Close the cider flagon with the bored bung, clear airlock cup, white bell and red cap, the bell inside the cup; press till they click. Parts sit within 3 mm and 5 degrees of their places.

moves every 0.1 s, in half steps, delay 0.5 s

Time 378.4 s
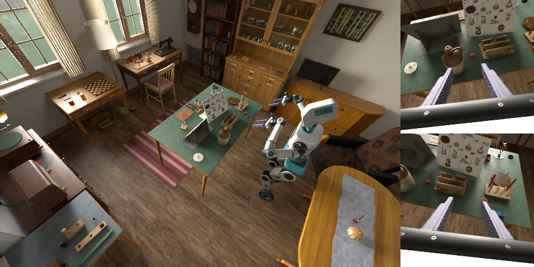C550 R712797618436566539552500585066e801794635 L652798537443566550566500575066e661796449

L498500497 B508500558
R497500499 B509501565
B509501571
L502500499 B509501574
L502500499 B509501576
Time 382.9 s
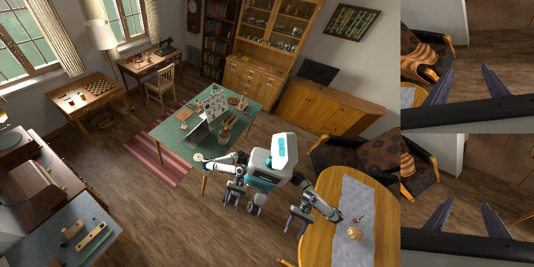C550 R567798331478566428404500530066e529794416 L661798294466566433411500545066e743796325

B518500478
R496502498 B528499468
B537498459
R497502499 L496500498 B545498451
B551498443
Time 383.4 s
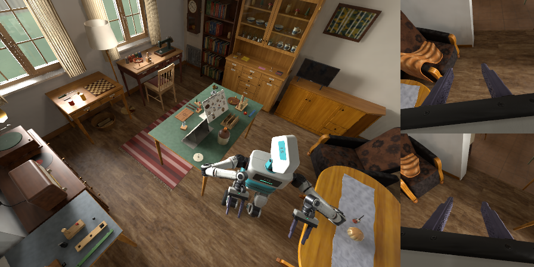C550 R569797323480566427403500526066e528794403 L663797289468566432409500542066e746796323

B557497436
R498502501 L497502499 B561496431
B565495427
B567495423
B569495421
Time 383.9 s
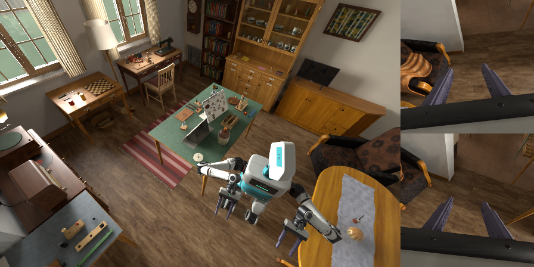C550 R543797321468566432409500542066e517794407 L631797271457566438418500557066e717796290

B569495421
B568495423
B566495425
B563496429
B558496434
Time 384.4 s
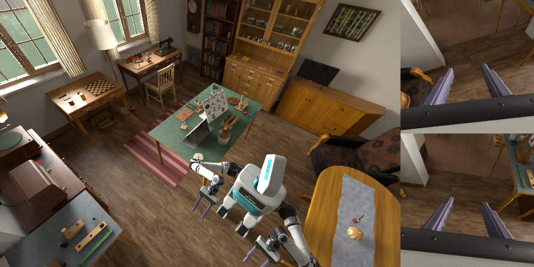C550 R507797325452566442423500564066e504794414 L578798254443566451435500576066e673796255

B552497440
B546498446
L503498501 B540499455
R502498499 B532499464
B523499474
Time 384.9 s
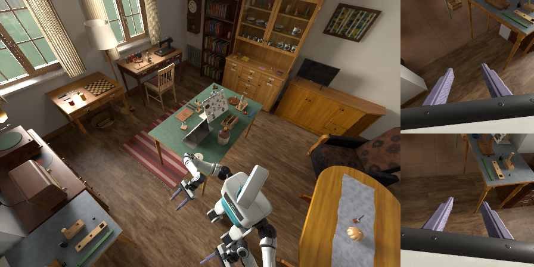C550 R467798340438566458444500583066e490794427 L516798252432566469459500591066e606796226

R502498499 L504498499 B514500483
L506498498 B506500493
hold
hold
hold
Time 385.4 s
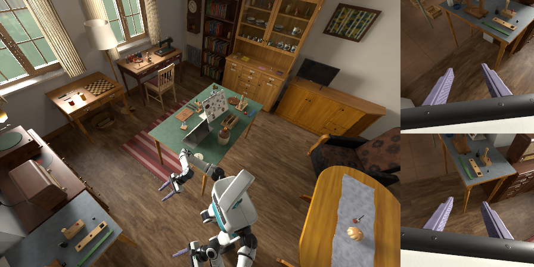C550 R446798355431566469459500591066e483794437 L478798260427566481475500597066e559796218

hold
hold
hold
hold
B504500495
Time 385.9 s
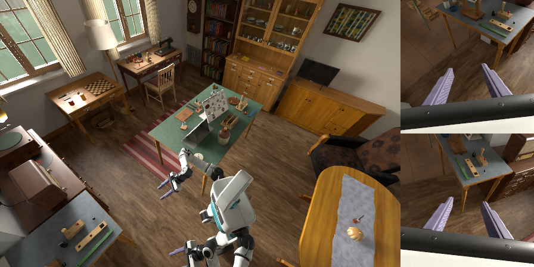C550 R444797357431566471461500592066e482794439 L475798261427566483477500597066e552796217

B512500486
B521500476
B529499466
R498502501 L496502501 B537498457
B544498449
R497502502 L497502502 B551498442
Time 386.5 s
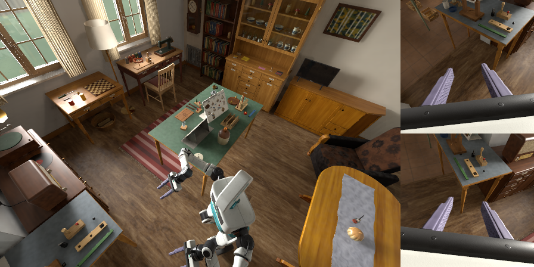C550 R443797358430566471462500593066e482794439 L474797262426566484478500598066e551796217

B556497436
L498500501 B561496430
R499500503 B564495425
B566495422
L499500503 B568495421
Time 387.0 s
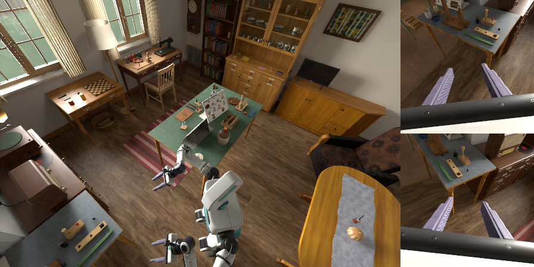C550 R428797374427566483477500597066e479794448 L442798275425566495494500600066e517796218

R501500502 B569495420
B568495421
B566495423
B563495426
B560496430
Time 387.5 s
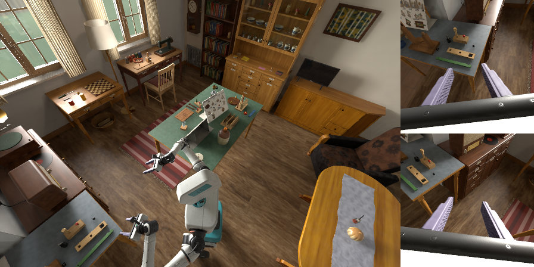C550 R405797413425566506508500600066e477794469 L389798314427566518525500597066e437796240

B555497436
B549498443
B543498450
L502498496 B536498458
R499500498 B528499467
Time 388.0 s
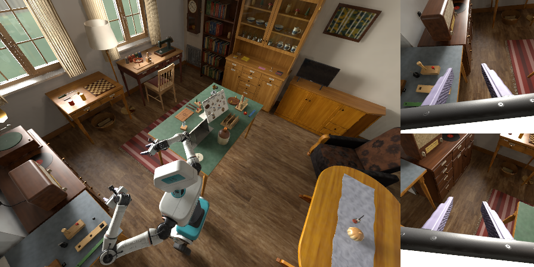C550 R396797455430566527536500593066e481794487 L352798364435566538551500586066e377796279

B519500477
B511500487
R501498497 L502498496
B504500500
B509500501
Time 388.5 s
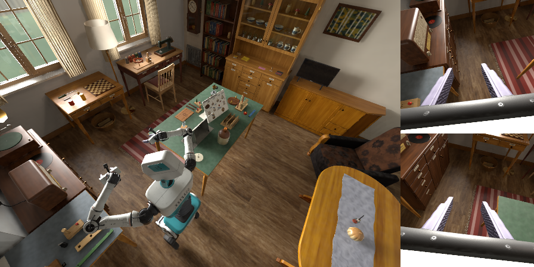C550 R396798480435566538551500586066e485794497 L337798398443566548565500576066e350796307

B515500500
B521500499
B526500499
B531500499
B536500499
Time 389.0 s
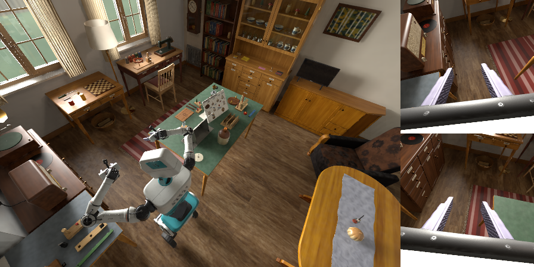C550 R396797484436566540554500584066e486794499 L335797404444566551567500574066e343796316

B540500498
B544500498
B549500498
B553500499
B556500498
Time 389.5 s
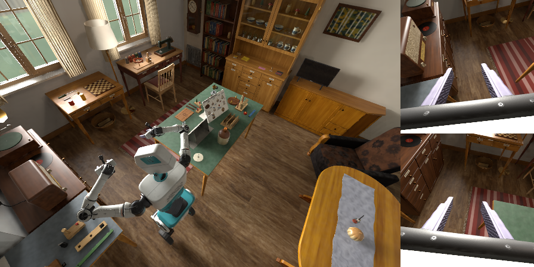C550 R386797493437566541554500584066e476794507 L324797413444566551568500574066e333796323

B560500498
B563500498
B565500498
B568500498
B570500498
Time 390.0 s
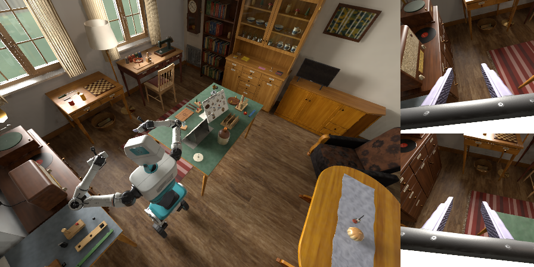C550 R366797509437566541554500584066e457794522 L304798430445566551568500573066e313796339

B571500498
B572500497
B574500497
B574499498
B574499498
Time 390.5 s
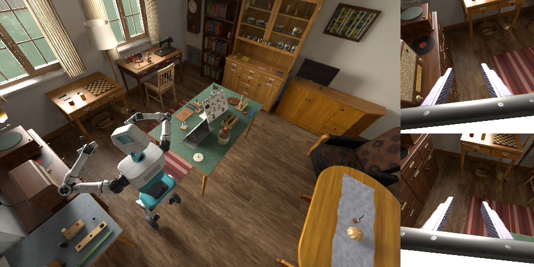C550 R339797532437566542555500583066e431794543 L276797453445566552569500573066e285796362

L500500500 B573500498
B573500497
B572500497
B570500498
B567500498
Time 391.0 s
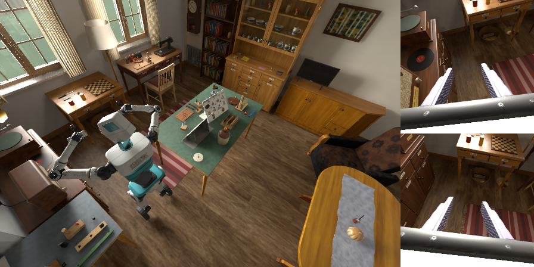C550 R308797558438566542556500583066e401794568 L245798479446566552569500572066e254796388

B565500498
B563500498
B560500498
B556500498
B553500498
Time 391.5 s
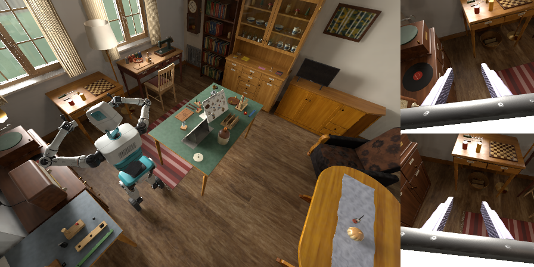C550 R279797583438566543557500582066e371794593 L215798505446566552570500571066e222796414

B549500499
B544500499
B539500499
B535500498
B531500499
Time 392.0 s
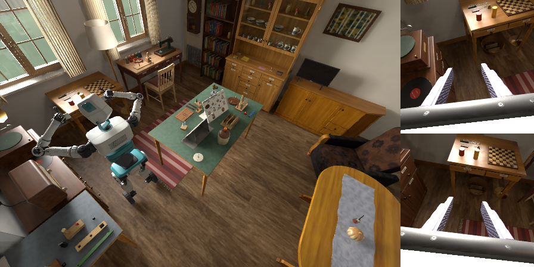C550 R252797606438566543557500582066e342794618 L188798529447566553571500571066e192796441

B526500499
B520500499
B514500499
B509500500
hold
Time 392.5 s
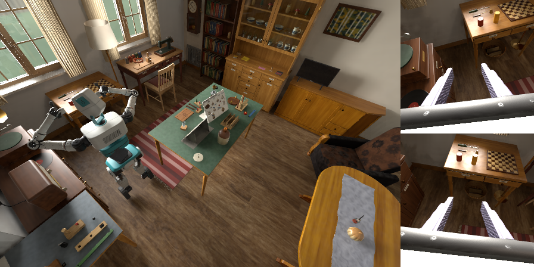C550 R238797619439566543558500582066e329794629 L173798542447566553571500571066e178796452

hold
hold
hold
hold
hold
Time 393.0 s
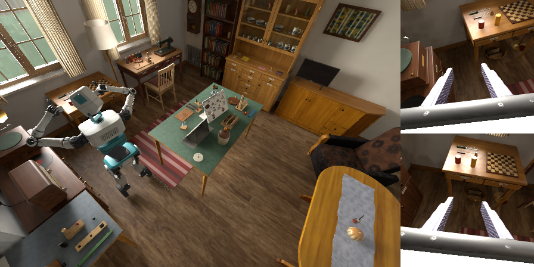C550 R232797625439566543558500582066e322794635 L166798548447566553571500570066e170796459

B502500498
B505500494
B510500489
B515500484
B519500479
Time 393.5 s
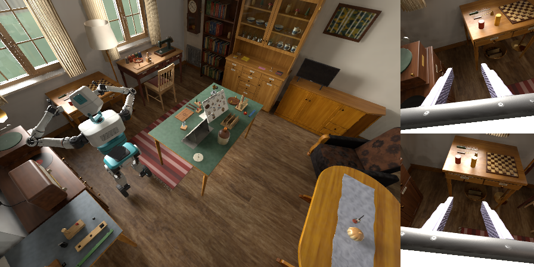C550 R232797625439566544558500582066e322794635 L167798548447566553571500570066e170796459

B522499475
R501500502 L501500502 B526499471
B531499466
B535499461
B538499457
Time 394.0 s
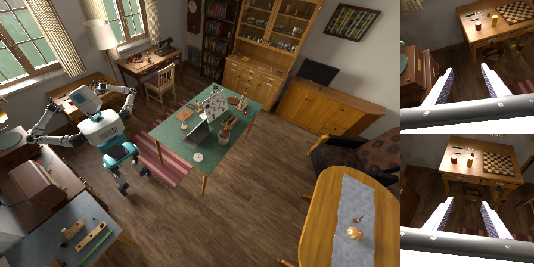C550 R233797630440566546561500579066e323794637 L165798556449566555574500568066e166796466

L499500503 B542498454
B545498450
R501502502 B549497446
B552497442
B555497439
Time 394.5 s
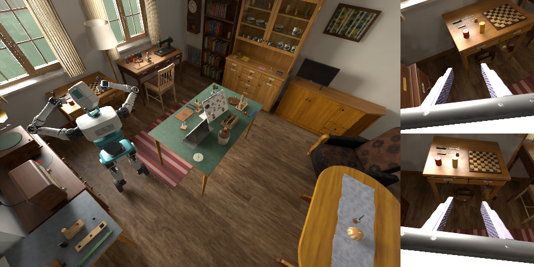C550 R238797649447566553571500571066e327794644 L161798584456566561582500558066e151796492

L501500502 B557497436
B560496433
B563496430
B565496427
B567495425
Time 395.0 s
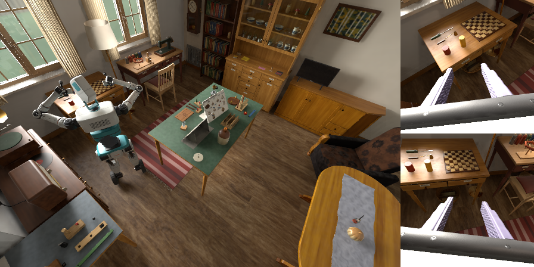C550 R250797676459566563583500555066e337794653 L161798629470566569592500540066e134796539

B569495423
L503500501 B571495422
B572495420
B573495419
B573494418
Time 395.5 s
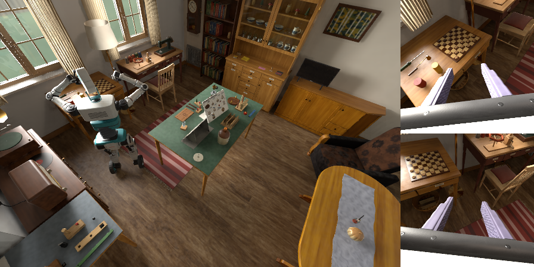C550 R274797707477566572595500531066e351794662 L176798685489566574599500514066e125796604

R503500501 B574494417
B575494416
B575494416
B575494417
B574495417
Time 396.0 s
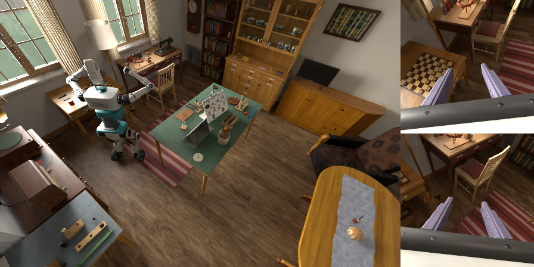C550 R310797734499566575600500501066e370794668 L209798742512566574599500484066e137796680

B574495417
B573494418
B572494420
B570495422
B569496423
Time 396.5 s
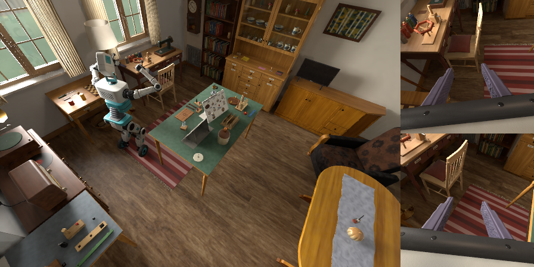C550 R360797750525566571594500467066e394794666 L268798792537566566587500451066e184796764

B567496425
B565495427
B563495429
B561496432
B558497435
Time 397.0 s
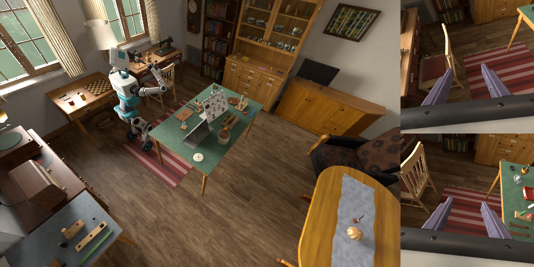C550 R405797749545566560580500440066e413794658 L330798816555566552568500427066e241796815

B556497438
B553498442
B549498446
R498500501 B545498449
L497498499 B542498452
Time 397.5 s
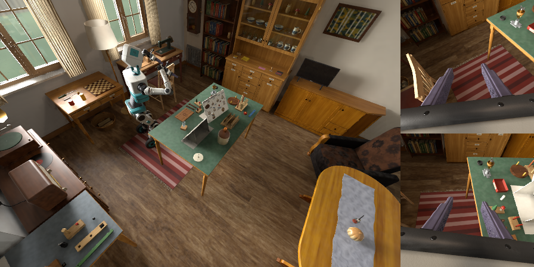C550 R439797738558566548563500422066e424794649 L383798821565566537549500413066e291796840

B539498456
B536499461
B532499466
B527499470
B523499474
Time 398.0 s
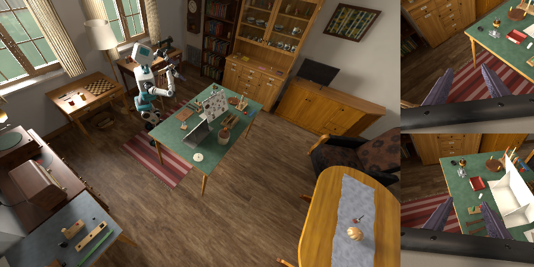C550 R466797722567566534545500411066e433794639 L428798816572566522529500404066e344796854

L497500499 B519500478
B515500483
R499498503 L498500504 B510500488
B506500493
R498500501 L497498499 B503500496
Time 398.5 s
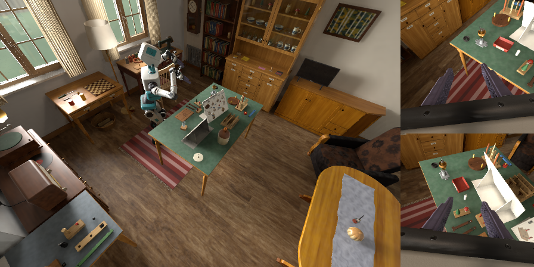C550 R482797709571566525533500406066e438794631 L457798807574566512516500401066e381796856

B501500491
B500500479
L501500497 B500500464
R499500496 B500500451
L502500496 B500500441
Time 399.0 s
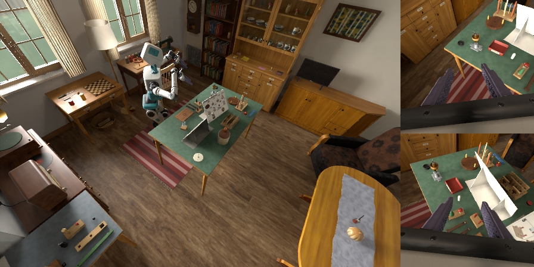C550 R487797704572566521528500404066e439794627 L467798803575566509511500401066e395796856

B500500433
B500500429
R499500498 B500500427
B500500429
B500500434
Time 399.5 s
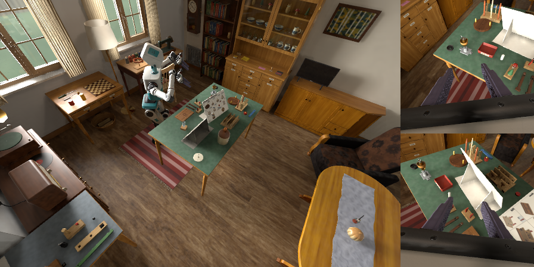C550 R483797688574566512516500401066e429794619 L475798788575566499499500400066e408796851

B500500442
R501500502 B500500451
B500500463
R501500502 L499500503 B500500478
R502500503 B500500492
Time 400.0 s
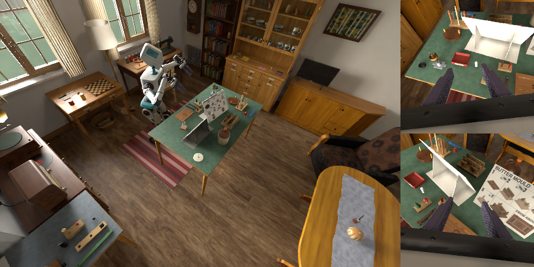C550 R467797655575566492489500401066e396794603 L486798753572566479472500404066e438796831

L501500504
hold
hold
R499502498 L502502499500500500488
R499516491 L511516502500504500500
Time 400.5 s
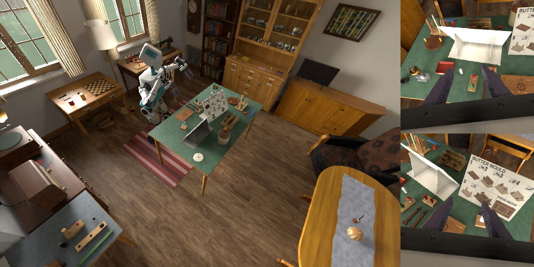C550 R455797639573566482475500403066e375794597 L488798734569566470459500409066e454796816

R500534481 L523534506500508500500
R499558469500502500500 L536556508499514498500
R500580460 L549576509499518498500
R499590455500502500500 L555586512499520498500
R500590452500502500500 L555586512497522499500
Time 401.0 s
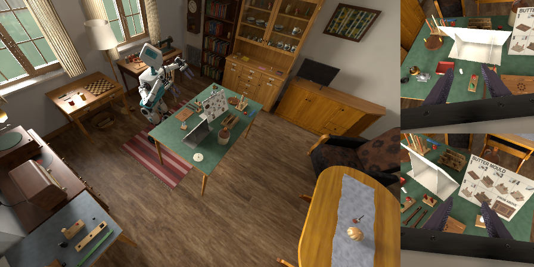C550 R455798640573566482475500403066e375794597 L489798735569566469459500409066e454796817

R500590452500502500500 L554586510497522499500
R501590454500502500500 L556586509499520498500
R504592455500502500500 L555588507499520498500
R507592455499502498500 L555588507499520498500
R508590454499502498500 L554588506499522498500
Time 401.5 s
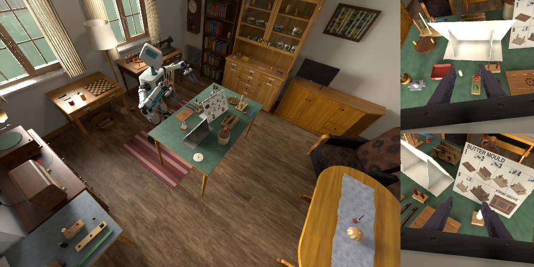C550 R455817630573566480474500403066e363804593 L501817737564565459446500416054e447808828

R509590456500502500500 L554588503499522498500
R515590457500504500500e484510501 L552590499497520499500e507526486
R520590461 L553590497497520499500e514528477
R525584462 L552588495499520498500
R530578469500502500500 L550588489499520498500
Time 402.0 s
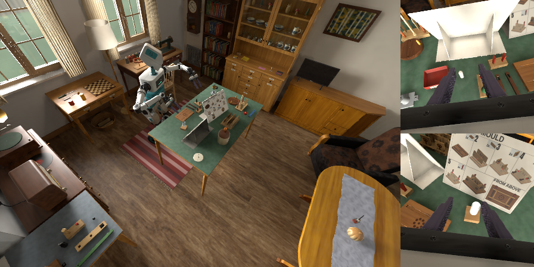C550 R456842617573565479472500404066e347812591 L516840740555564446430500429054e439817836

R525558479 L546586482499520498500
R520534490 L540580477499518498500
R509514496 L528558477501514497500
L516536480501508497500
L507514488
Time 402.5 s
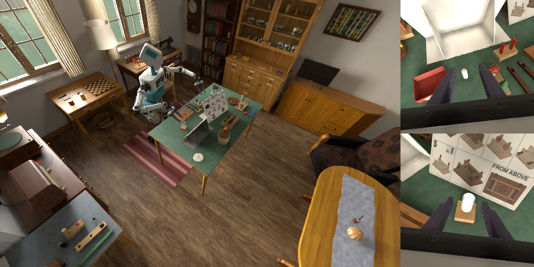C550 R462866606572565477470500405066e344817591 L530865739543563435417499444054e442825831

R500500500
hold
R500500500 L501500502500500500500
L500500500
hold
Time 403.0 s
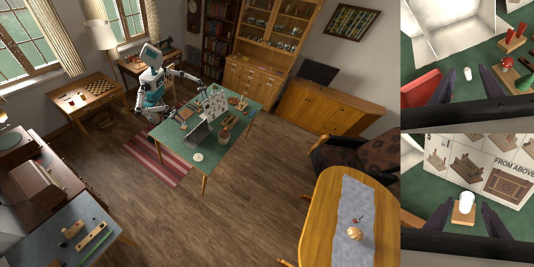C550 R465873604572565477470500405066e347821592 L538881734535562430411500455054e448835816

R502502499 L499502498
R511512498 L506510491
R521524496 L511520481
R523524495 L512522478
R518518495 L510516482
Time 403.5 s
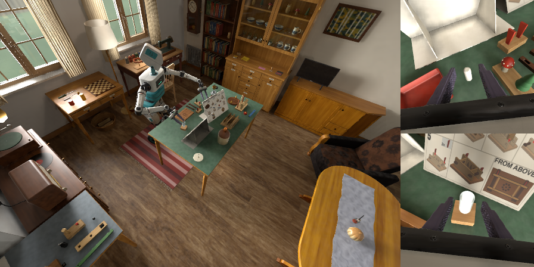C550 R465873604572565477470500405066e347821592 L538881733535562430411500455054e448835816

R509508496 L506508491
hold
L500500500
R500500500502500499460 L500500500500500500460
R500500500502500499460 L500500500500500500460
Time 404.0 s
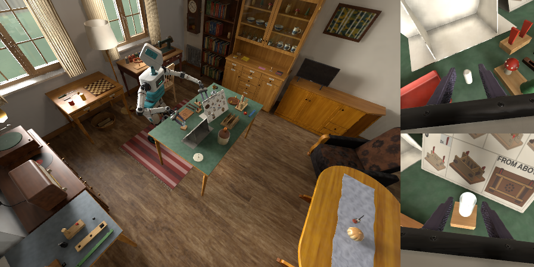C550 R469877603572565477470500405066e350823593 L541885730535562430411500455054e450836811

R502500499500500500460 L500500500500500500460
R500500500500500500460 L500500500
R500500500500500500460
L500500500500500500465
hold
